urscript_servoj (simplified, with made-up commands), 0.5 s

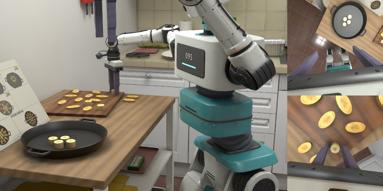R joints 76 111 -86 78 96 -82 -40, 197 -718 33, 0 -1 -100, 12 -99 1, 48. L joints 147 -14 -135 38 -15 109 -140, 440 -19 405, 0 0 -100, 0 -100 0, 128. Torso joints 341. Base. Camera 804 1228 556, -36 -90 -26, -93 37 -1
right: servoj([1.3285, 1.9416, -1.5001, 1.3698, 1.6810, -1.4345, -0.6968])
right: rq_move(159)
left: servoj([2.5714, -0.2367, -2.3645, 0.6645, -0.2538, 1.8978, -2.4486])
left: rq_move(0)
set_torso([0.341])
set_base([0.000, 0.000, 0.0000])

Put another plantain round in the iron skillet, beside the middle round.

right: servoj([1.3237, 1.9517, -1.4288, 1.3853, 1.6692, -1.4994, -0.6841])
right: rq_move(199)
left: servoj([2.5734, -0.2343, -2.3642, 0.6690, -0.2536, 1.8958, -2.4485])
set_base([0.000, 0.000, 0.0003])
